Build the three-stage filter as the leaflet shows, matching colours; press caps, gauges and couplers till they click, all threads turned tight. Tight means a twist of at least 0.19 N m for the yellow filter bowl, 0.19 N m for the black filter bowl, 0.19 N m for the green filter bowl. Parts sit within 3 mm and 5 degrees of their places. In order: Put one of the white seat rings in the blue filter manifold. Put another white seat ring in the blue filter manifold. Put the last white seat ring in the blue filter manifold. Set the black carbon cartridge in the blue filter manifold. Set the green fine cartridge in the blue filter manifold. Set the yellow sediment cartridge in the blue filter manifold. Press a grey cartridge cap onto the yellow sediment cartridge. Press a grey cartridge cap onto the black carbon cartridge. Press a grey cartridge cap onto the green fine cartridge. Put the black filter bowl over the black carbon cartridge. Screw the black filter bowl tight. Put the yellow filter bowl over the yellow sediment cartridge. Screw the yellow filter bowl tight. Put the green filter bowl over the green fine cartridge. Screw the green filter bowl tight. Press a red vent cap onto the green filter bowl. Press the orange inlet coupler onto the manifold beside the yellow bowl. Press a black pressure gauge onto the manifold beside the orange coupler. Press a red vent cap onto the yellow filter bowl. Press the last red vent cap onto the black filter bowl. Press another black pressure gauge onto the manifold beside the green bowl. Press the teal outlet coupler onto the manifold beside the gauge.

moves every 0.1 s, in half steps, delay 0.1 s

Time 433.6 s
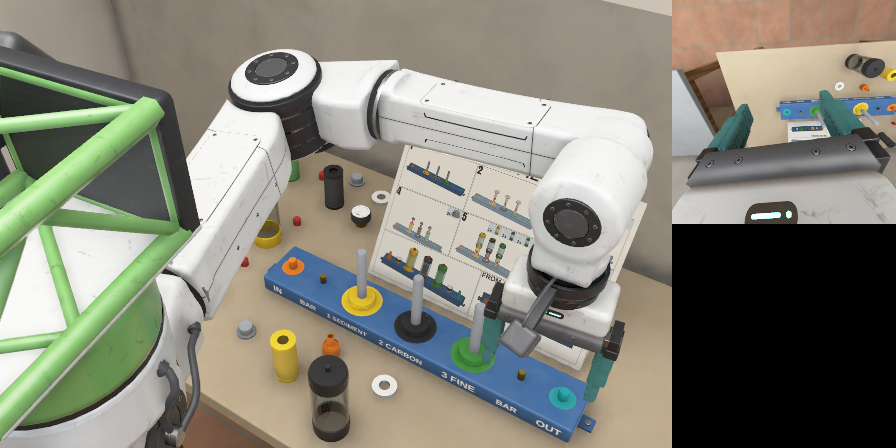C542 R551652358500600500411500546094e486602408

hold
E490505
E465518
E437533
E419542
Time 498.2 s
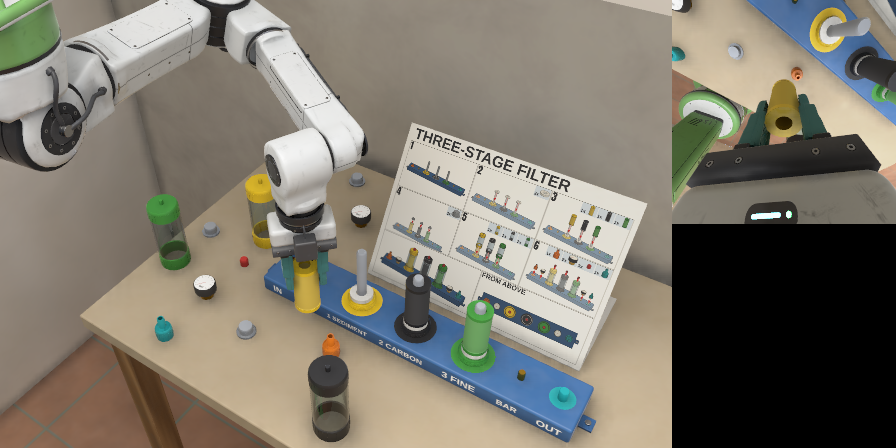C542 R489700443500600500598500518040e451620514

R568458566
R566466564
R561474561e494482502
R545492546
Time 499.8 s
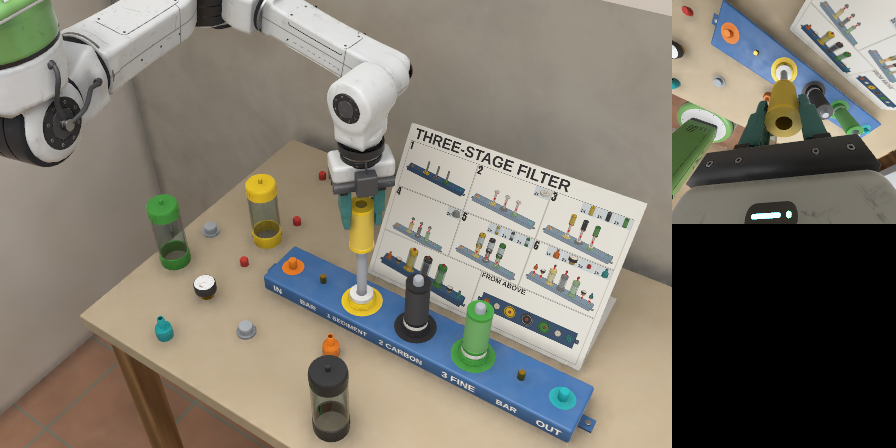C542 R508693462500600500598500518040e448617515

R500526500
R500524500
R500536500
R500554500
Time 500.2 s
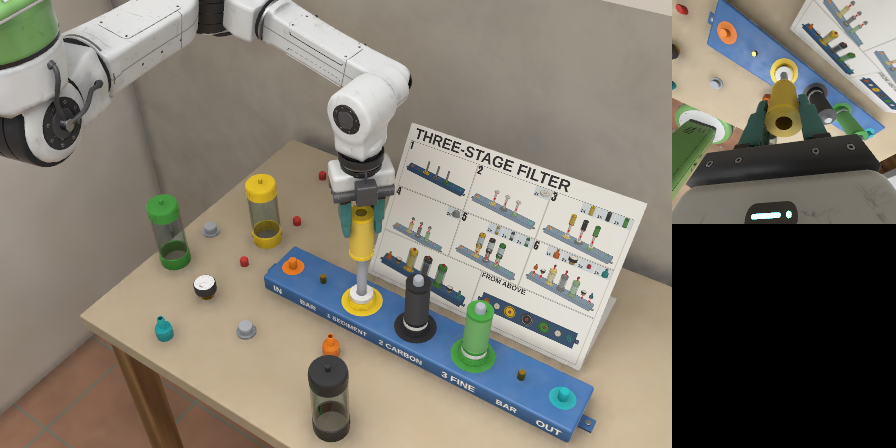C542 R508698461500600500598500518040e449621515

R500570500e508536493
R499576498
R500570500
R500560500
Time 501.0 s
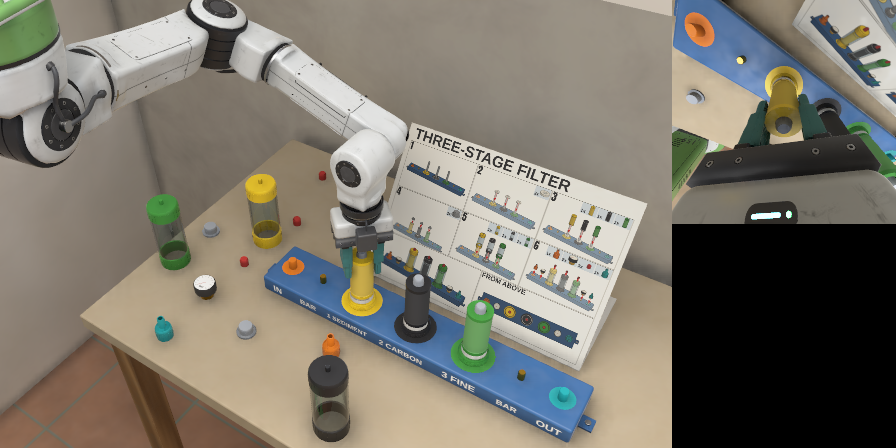C542 R508722462500600500598500518040e450635513

hold
hold
R500500500500500500516
hold
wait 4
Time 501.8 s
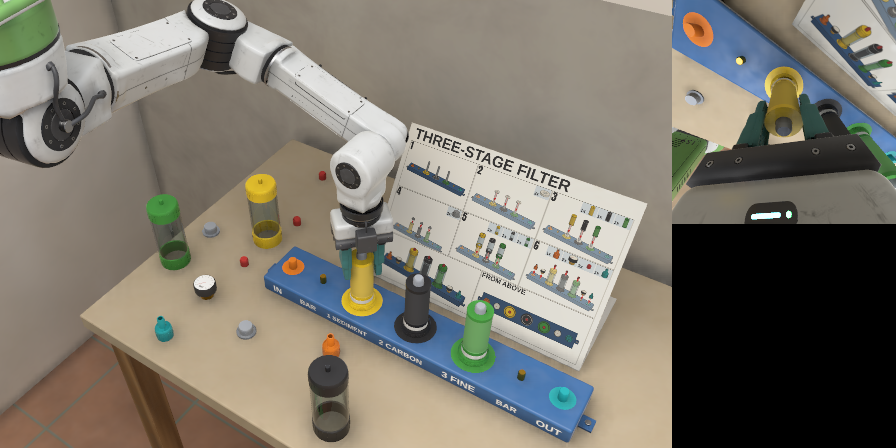C542 R508722462500600500598500518052e450635513

hold
hold
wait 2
R499480498
R499456498e500468506
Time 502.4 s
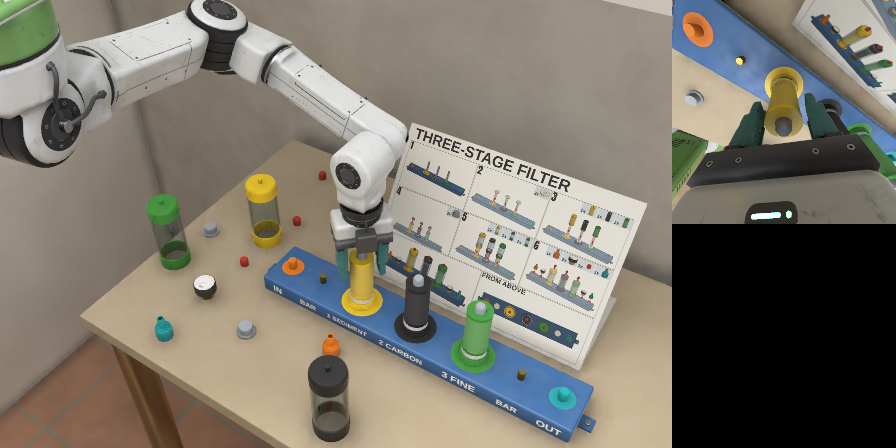C542 R508720461500600500598500518056e450634513

R495428504e492450512
R486414512e477444520
R458424531500504500500e450446531
R433448548500508500500
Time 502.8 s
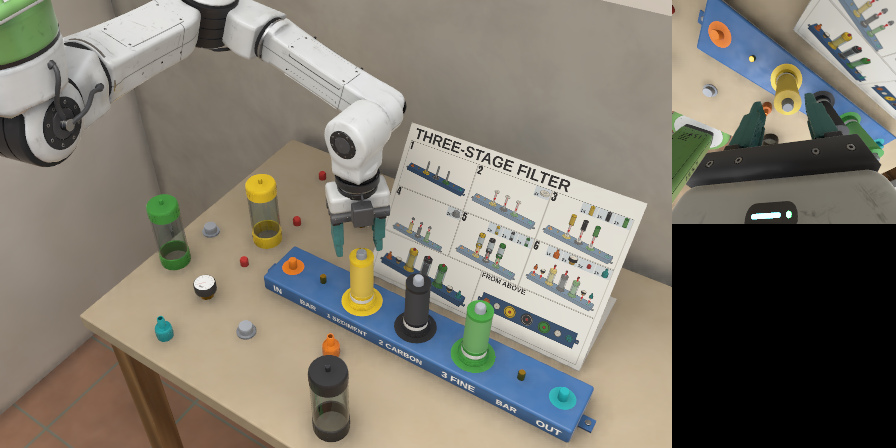C542 R504705465500600500599500517056e445623517

R416474562500508500500
R413490565500508500500e394480537
R412498566500508500500e392482528
R416502562498508501500
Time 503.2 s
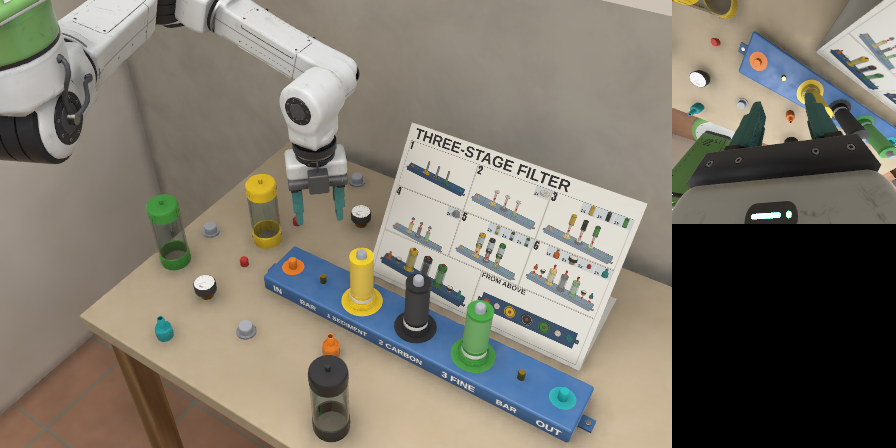C542 R486701478501600500599499511056e422618525

R446502539498506501500
R482500513e464542502
Re479566500
Re482568497
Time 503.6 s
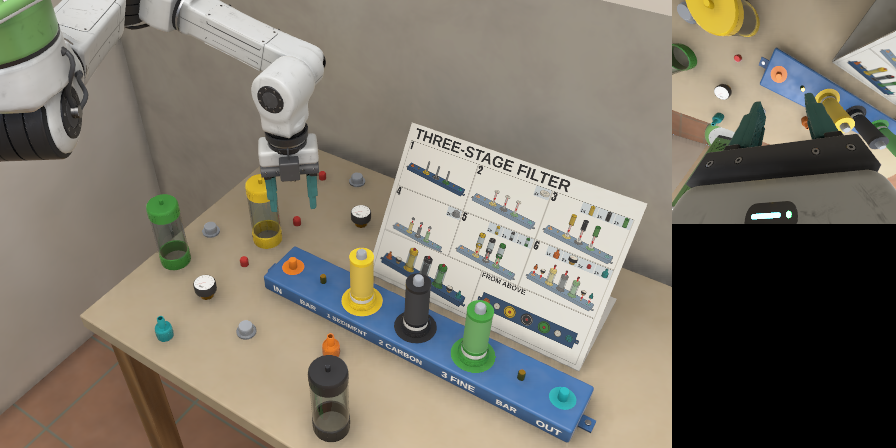C542 R479701483500600499600500508056e411625526

R500500500501500502494e488560495
R478500517501502502500e462542496
R442502546502506499500e415510497
R416502562502508499500
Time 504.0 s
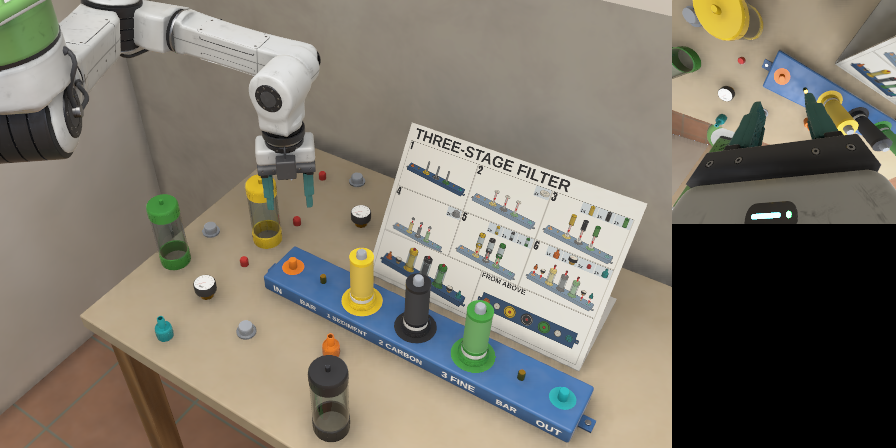C542 R473702488500600500600500506056e401633525

R410502565500508500500
R410502565498508501500e381500476
R410502567500508500500e383494469
R412506566500508500500e391496463
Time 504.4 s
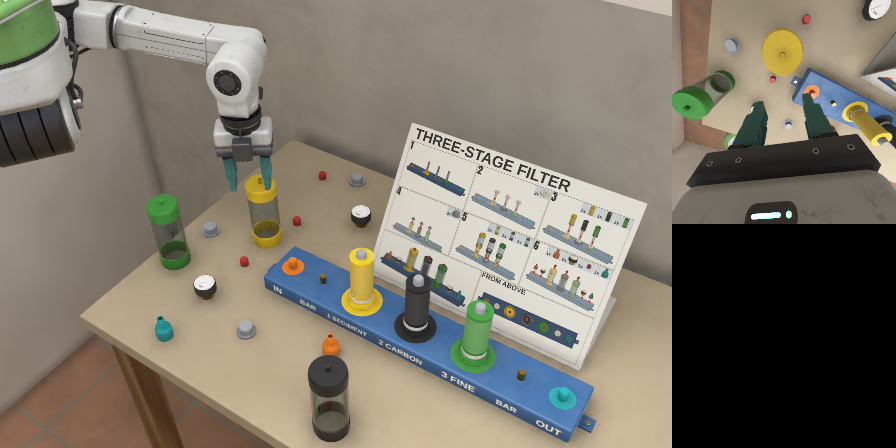C542 R454702502501600500600499500050e375631521

R412508566501510502500e396518453
R416524562501508502500
R422544557500508500500
R440568544500506500500
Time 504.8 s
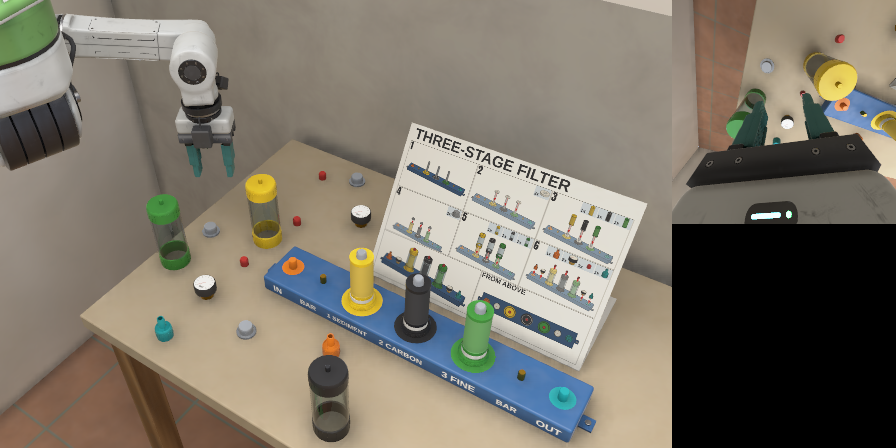C542 R437708515500600500600500494050e355634511

R461590528
R482604513
R494606505
R500590500
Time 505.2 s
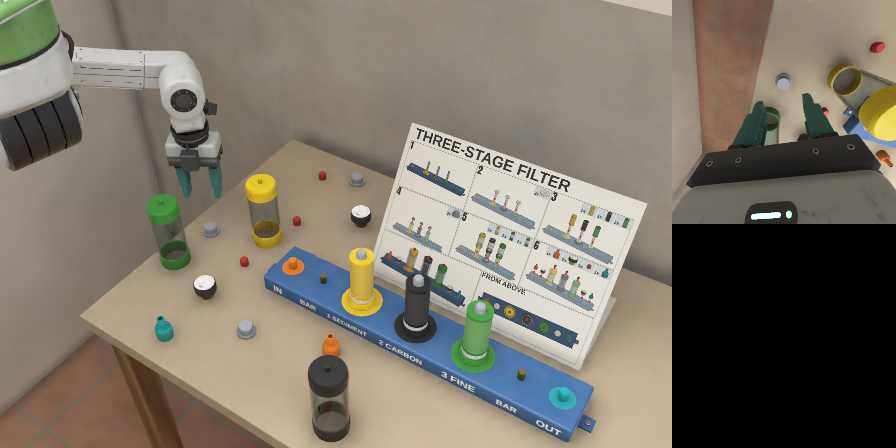C542 R431728519500600500600500493050e353645506

R502566499500502500500
R500536500
R500514500
hold
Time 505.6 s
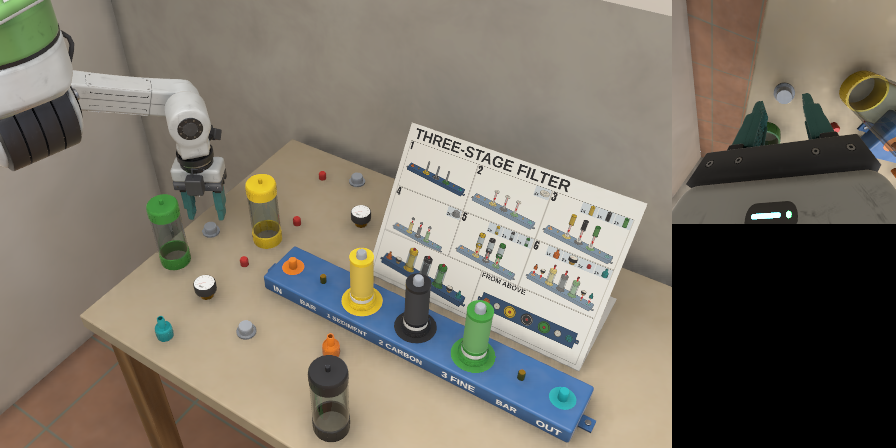C542 R431738519500600499600500492050e355651505

hold
hold
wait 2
R500518500
R500536500
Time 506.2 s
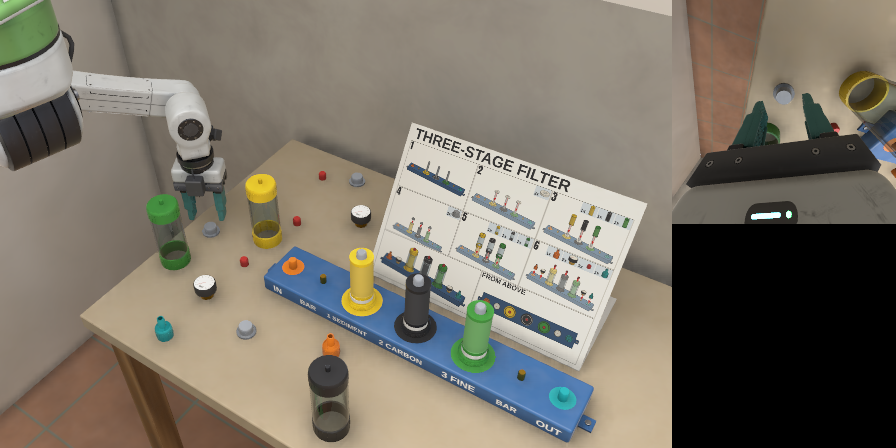C542 R431739519500600500600500492050e355651505

R500546500
R499542498
R500526497
R500508500
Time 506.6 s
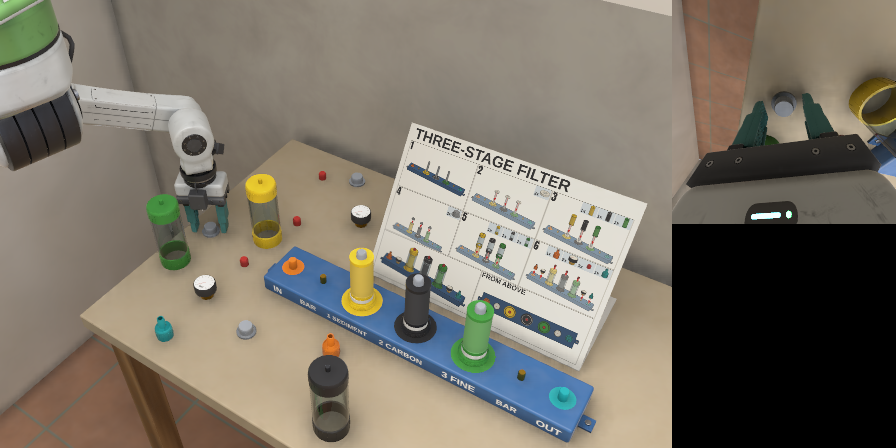C542 R431748519500600500600500492050e357656504

hold
R500498500500500500463
hold
hold
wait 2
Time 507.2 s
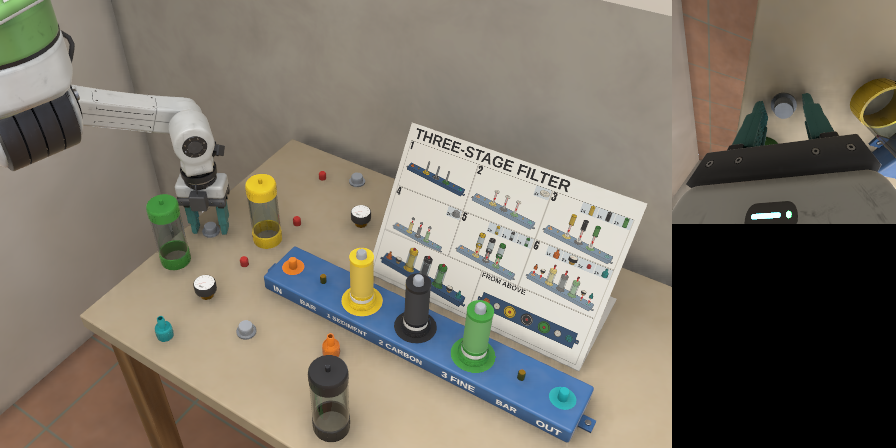C542 R431748519500600500600500492043e357656504

hold
hold
hold
hold
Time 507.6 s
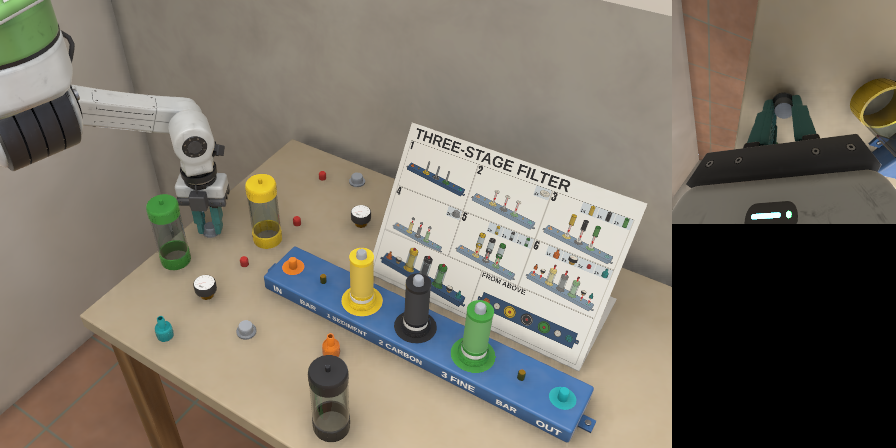C542 R431748519500600500600500492025e357656504

hold
R502480499
R503456495
R511430485
R520414472
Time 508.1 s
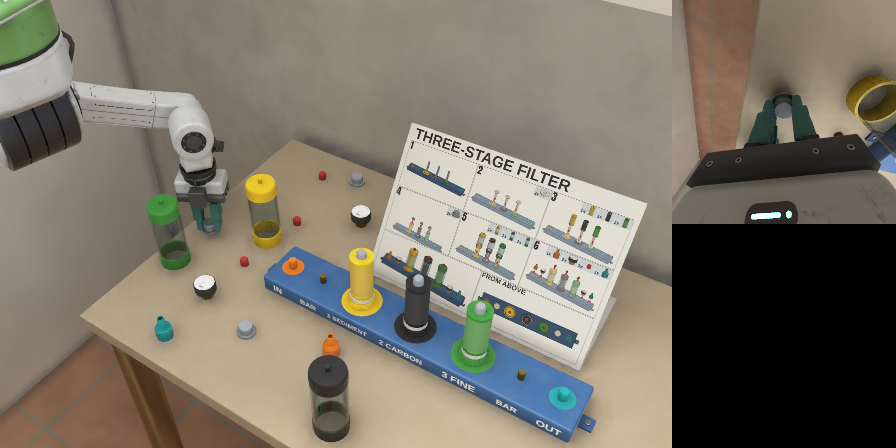C542 R432741518500600500600500492025e355652505

R535414451
R546424437e529476528
R555442426
R560456419
